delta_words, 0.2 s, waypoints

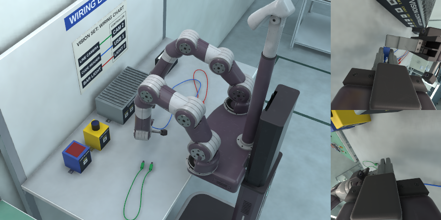R -85 1410 1324, -31 74 -59, 36 67 65, 3. L -56 1413 1301, 6 62 78, 32 -75 58, 16. Base. Camera 2312, 1 71 70, 100 -2 0

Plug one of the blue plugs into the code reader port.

R right 0 tipaway 0 close 3 L right 0 tipaway 0 close 16 B500500500
